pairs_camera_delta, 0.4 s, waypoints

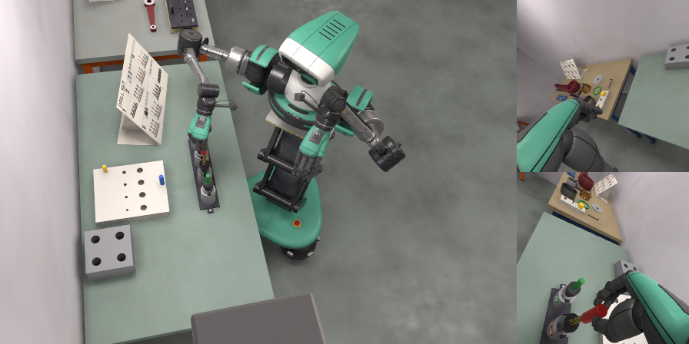R -209 -103 1874, -8 52 85, -26 81 -52, 14, tips 14 31 125, 24 60 126, 6 61 125, -10 42 58, -22 41 52. L 145 -38 1558, -8 52 85, 47 -73 49, 96, tips 15 12 123, 21 -106 124, 4 -106 125, -13 -107 122, -28 -104 102. Base. Camera 1834, 8 -52 -85

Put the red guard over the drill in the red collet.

R: position x=+1 y=+9 z=+11 rotation rx=+0.0 ry=+0.1 rz=-0.1 grip=-14 thumb thumb_x=+3 thumb_y=+9 thumb_z=-2 index index_x=-1 index_y=-6 index_z=-2 middle middle_x=+0 middle_y=-3 middle_z=-1 ring ring_x=+0 ring_y=+1 ring_z=-1 little little_x=+1 little_y=-1 little_z=+1 | L: position x=+0 y=+0 z=+0 | base forward=+0 left=+0 turn_left=+0.0
